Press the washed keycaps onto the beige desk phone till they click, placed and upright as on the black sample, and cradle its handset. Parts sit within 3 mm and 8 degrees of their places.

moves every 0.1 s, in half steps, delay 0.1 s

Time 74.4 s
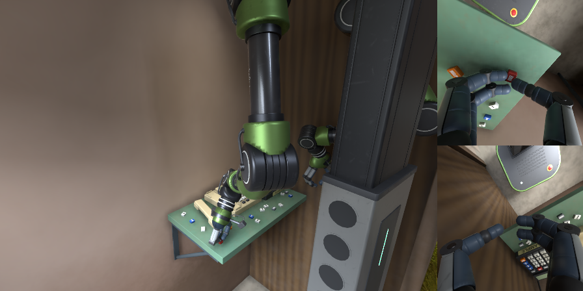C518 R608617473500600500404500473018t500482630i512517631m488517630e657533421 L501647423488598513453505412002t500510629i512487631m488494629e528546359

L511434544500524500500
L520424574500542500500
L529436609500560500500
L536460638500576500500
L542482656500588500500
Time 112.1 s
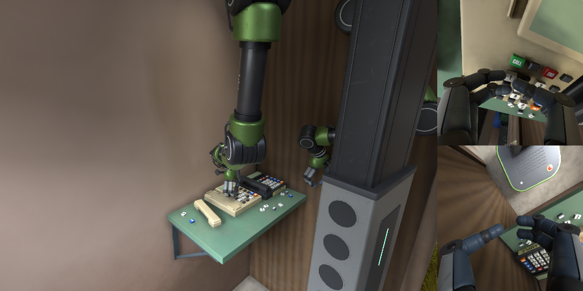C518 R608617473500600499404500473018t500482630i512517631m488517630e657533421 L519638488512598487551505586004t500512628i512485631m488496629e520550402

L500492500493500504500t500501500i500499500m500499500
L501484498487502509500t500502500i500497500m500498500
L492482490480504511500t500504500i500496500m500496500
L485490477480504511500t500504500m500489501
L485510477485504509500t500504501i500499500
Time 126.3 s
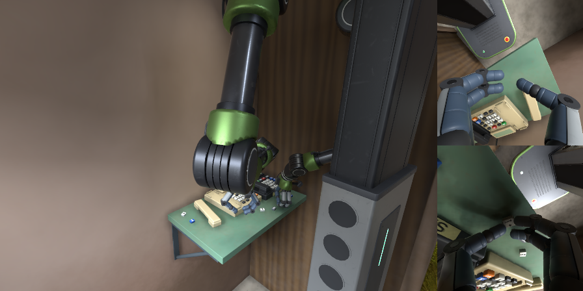C518 R572647483485599493518496402007t500486629i512514631m488506631e645542434 L521616422500600500401500489018t500518630i512483631m488483631e507540346

Ri500496498
Rt500504498i500495498m500499499
Rm500498499
R500498500t500505497i500494497
R492482498499508502500
R476454496499520502500
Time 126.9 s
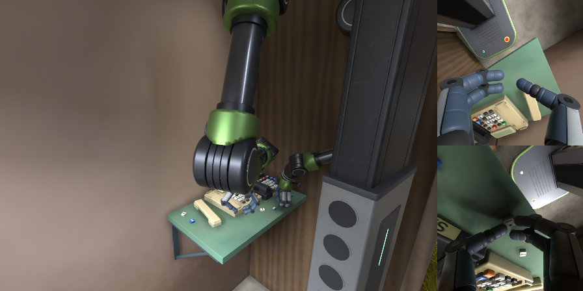C518 R572647483485599493518496402005t500488629i512514631m488505629e645542434 L521616422500600500401500489018t500518630i512483631m488483631e507540346

R446432494500546500500
R410422489498574499500
R379434487500598500500
R362458482500614500500
R354482480501620498500
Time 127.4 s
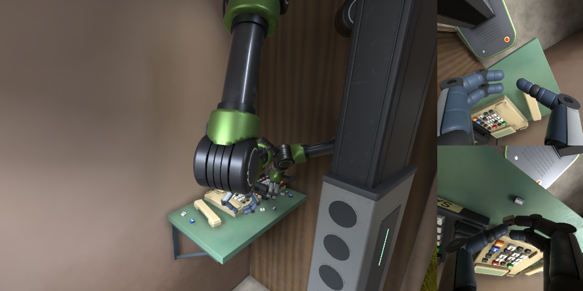C518 R558635481482598500476495403005t500488628i512514631m488505629e643545445 L521616422500600500401500489018t500518630i512483631m488483631e506540346

R354498480499620498500 L498500499
R370504482499606498500
R398506487499584498500
R434506493499556498500
R466502497500532500500
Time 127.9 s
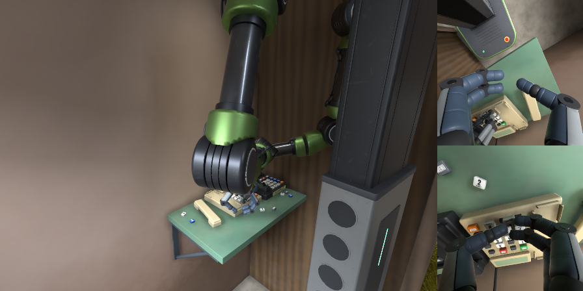C518 R532635478487598512417495444005t500488628i512514631m488505629e608551454 L520617422500600500401500489018t500518630i512483631m488483631e507540346

R488500499500514500500
hold
hold
hold
R502506499498496499500
R502512499
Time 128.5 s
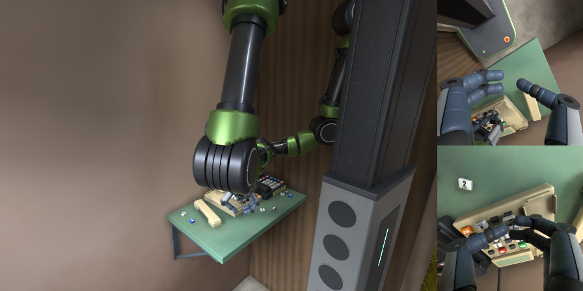C518 R529635478488598513412496452005t500488628i512514631m488505629e601550454 L521616422500600500401500489018t500518630i512483631m488483631e507540346

R504514499500496500500
R502512499
hold
hold
hold
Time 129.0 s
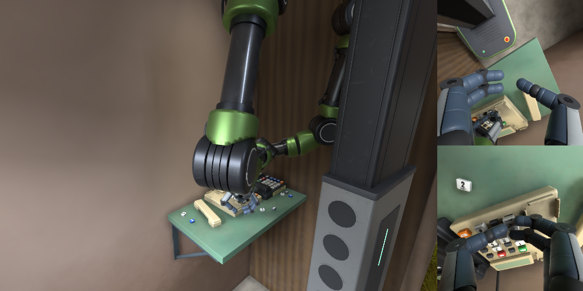C518 R529637478488599512413496450005t500488628i512514631m488505629e600550454 L520617422500600500401500489018t500518630i512483631m488483631e507540346

R502502499t500503499i500494497
R502502499499498502500t500501500i500498499
R502494501496498507500t500499500i500501500m500501500
R502484499492496514500t500498500i500503500m500502500
R492482492489496520500t500496500i500504500m500504500
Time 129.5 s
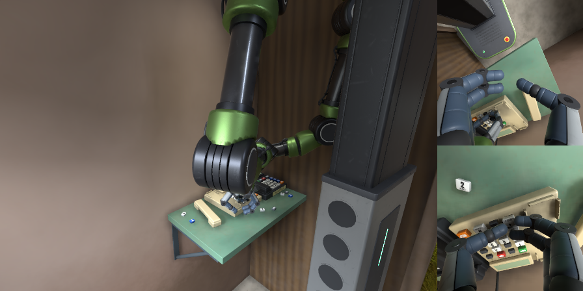C518 R529637478487598512414495450005t500488629i512514631m488505629e601550454 L520617422500600500401500489018t500518630i512483631m488483631e507540346

R483490485489496520500t500496500m500510501
R481510485492498514500t500497500i500501499
R488528491t500498500m500507501
R495532495497500503500m500504501
hold
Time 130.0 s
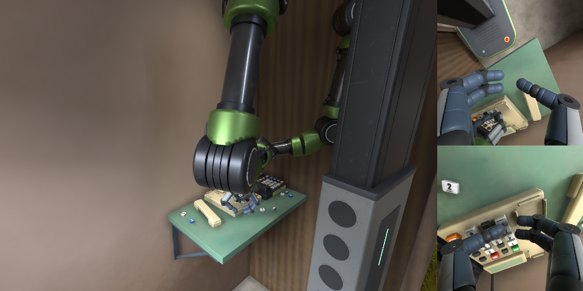C518 R526637476476597505416482449015t500483628i512517631m488515630e605550454 L521616422500600500401500489018t500518630i512483631m488483631e507540346

R501500498t500497503
R501482498t500496505
R501478498t500495505
Rt500496504
Rt500499500
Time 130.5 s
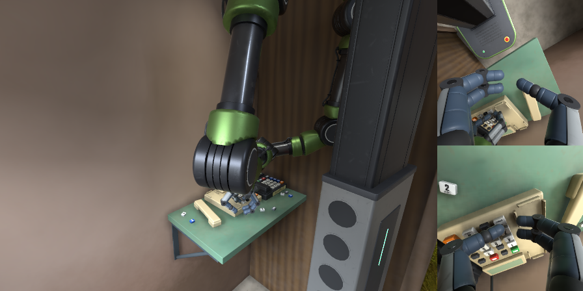C518 R526637476476597505416482449017t500483629i512517630m488517630e605550454 L521617422500600500401500489018t500518630i512483631m488483631e507540346

Rt500501499
hold
hold
hold
R525492498503474497500t500496499i500504500m500504500
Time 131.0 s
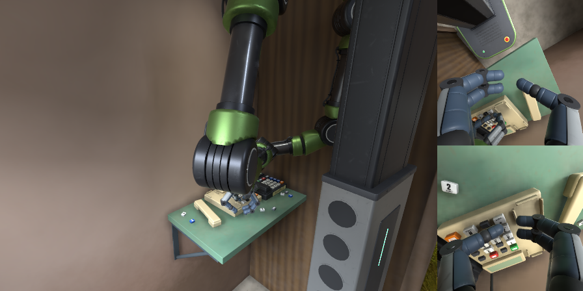C518 R526635476476597505416481449018t500481630i512517630m488517630e606550454 L520616422500600500401500489018t500518630i512483631m488483631e507540346

R553488495506446493500
R587506492511412490500t500497500m500504500
R608530491515392490500
R610550492515390491500
R595554492514404493500
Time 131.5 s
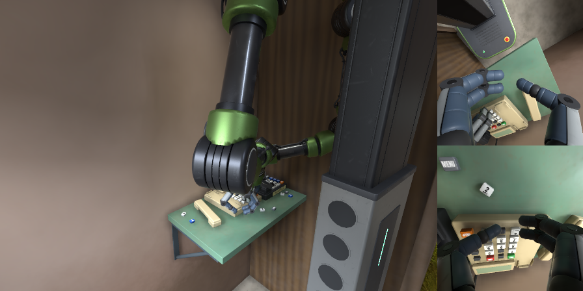C518 R539637474480598499448489415026t500478629i512521630m488521630e619550453 L520617422500600500401500489018t500518630i512483631m488483631e507540346

R564540494509436496500
hold
hold
hold
hold
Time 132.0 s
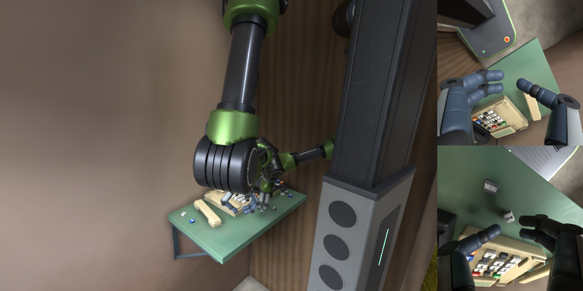C518 R549643474483599497481494402026t500478629i512521630m488521630e632549452 L521616422500600500401500489018t500518630i512483631m488483631e507540346

hold
R502510501t500505500i500495500m500495500
R502520501502500501500
R500522500t500505500m500495500
R500518500t500505500i500495500m500495500
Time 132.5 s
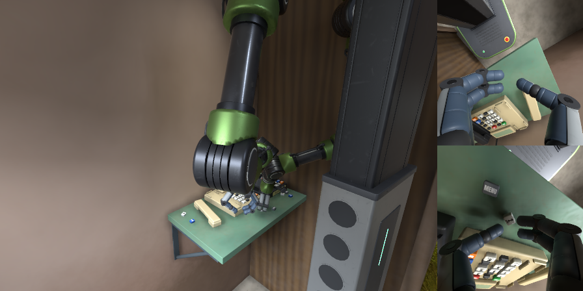C518 R549645474483598498481495402018t500482629i512517630m488517631e631549452 L521616422500600500401500489018t500518630i512483631m488483631e507540346

Rt500505500i500495500m500495500
Rt500505500i500495500m500495500
Rt500505500i500495500m500495500
Rt500505500i500495500m500495500
Rt500499500i500501500m500495500
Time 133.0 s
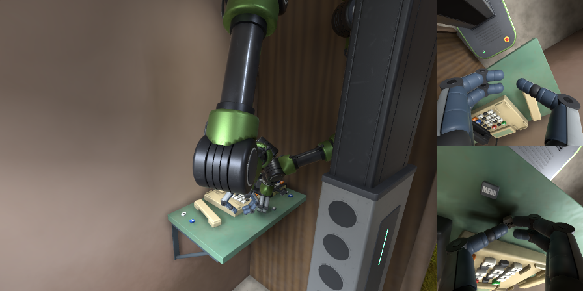C518 R549647474483599498481495402006t500488630i512512631m488511631e630549452 L521616422500600500401500489018t500518630i512483631m488483631e507540346

Ri500500499m500495500
Rt500502499i500498499m500500499
Rt500505498i500496499m500500499
Ri500496499
hold
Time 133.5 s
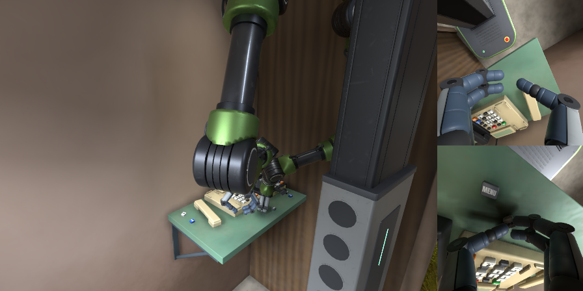C518 R549647474483599498481495402004t500489629i512512631m488507630e630549452 L521616422500600500401500489018t500518630i512483631m488483631e507540346

Rt500504498m500499499
Ri500495497
Rt500505497i500494497m500498499
R501498498
R500482500500504500500
R497456503499512502500
R490434508499530502500
R482424514501550504500
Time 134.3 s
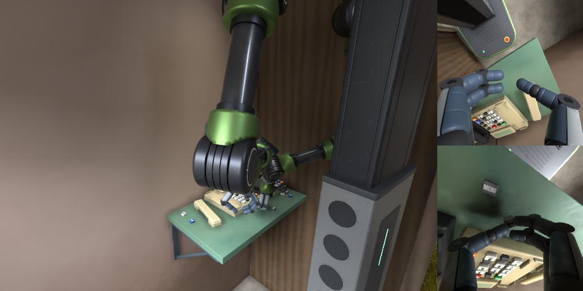C518 R549643474482598499478495403002t500490629i512513631m488505629e631549452 L521616422500600500401500489018t500518630i512483631m488483631e507540346

R474436520501576504500
R466460526500600506500
R459480530498618506500
R456494534498628508500
R453498537496632507500
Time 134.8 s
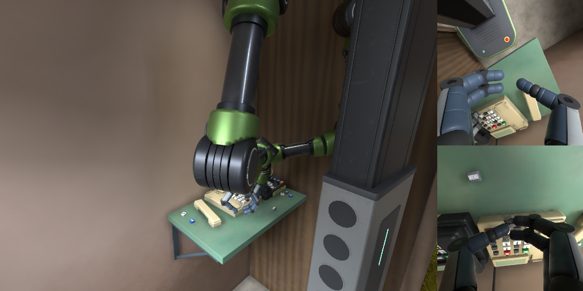C518 R543634479481598510426492433002t500490629i512513631m488505629e624550452 L521616422500600500401500489018t500518630i512483631m488483631e507540346

R453498537494634507500
R453498537494634507500
R455498538493634504500
R454498540491634502500
R454498540490634499500
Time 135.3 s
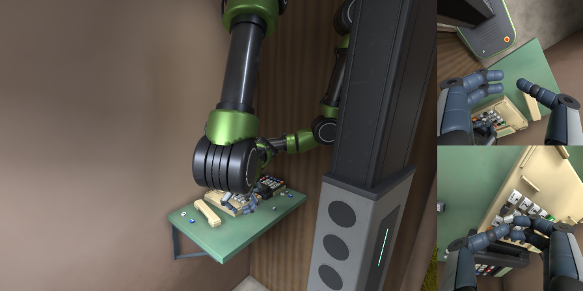C518 R534634486489597520401487511002t500490629i512513631m488505629e602550456 L520617422500600500401500489018t500518630i512483631m488483631e507540346

R457498536490624497500
R463502532491608494500
R471506525492586492500
R481510518494562492500
R489508510495538495500
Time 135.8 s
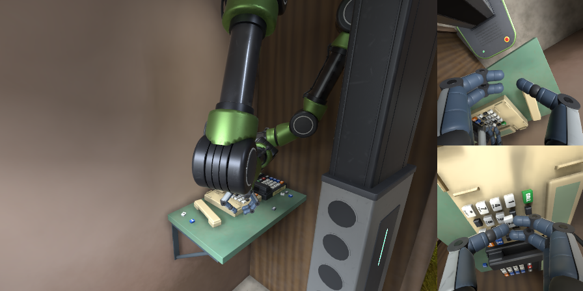C518 R526634493508598516441492580002t500490629i512513631m488505629e584546465 L520617422500600500401500489018t500518630i512483631m488483631e507540346

R497504505497520497500
hold
R502500501
hold
Rt500504498i500493496
hold
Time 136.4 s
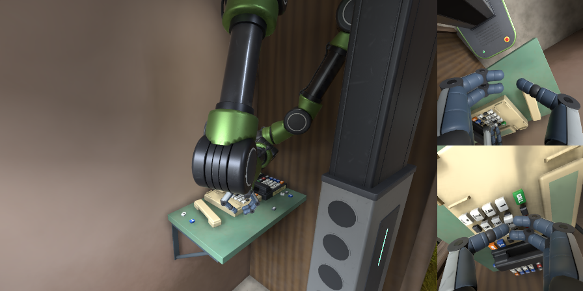C518 R524635494513598512456495589002t500490629i512513632m488505629e580544469 L520617422500600500401500489018t500518630i512483631m488483631e506540346

hold
hold
hold
hold
R504504499500492500500
R504508499500484500500
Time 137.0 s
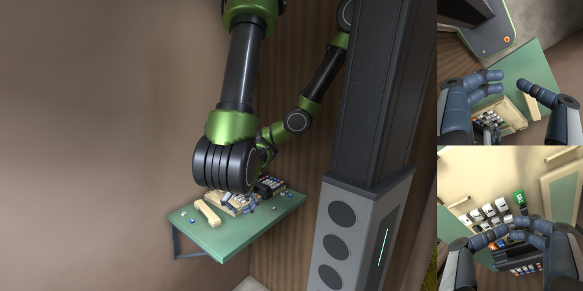C518 R524636494513598512455495589002t500490629i512513631m488505629e580544469 L520617422500600500401500489018t500518630i512483631m488483631e507540346

R504510499
R502510499502490501500
hold
hold
R502500499500500500500
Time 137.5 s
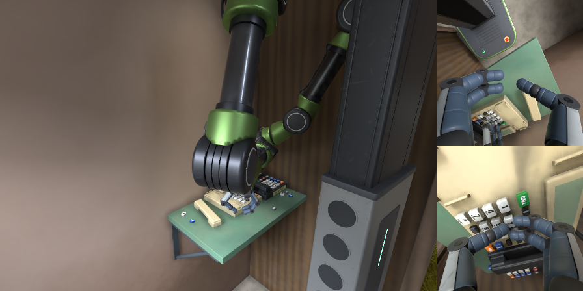C518 R525637494512598513449495586002t500490629i512513631m488505629e579543469 L520617422500600500401500489018t500518630i512483631m488483631e507540346

hold
hold
R502500501t500502499i500496498
Rt500499500i500499500
R502492499507498504500t500498500i500502500m500502500
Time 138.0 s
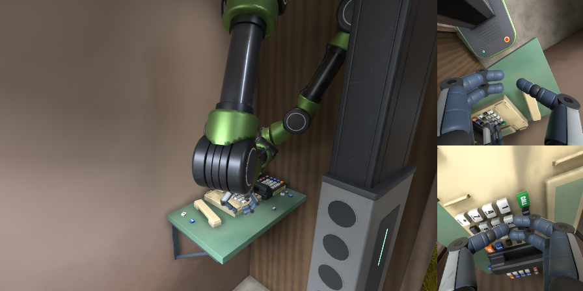C518 R525638494512598513449495586002t500490629i512513631m488505629e579543469 L520617422500600500401500489018t500518630i512483631m488483631e506540346

R502484501513498507500t500497500i500503500m500503500
R496482507518496511500t500495500i500505500m500508501
R492490516520496511500i500502499m500508501
R490510516i500500499m500506501
R493528511509498506500
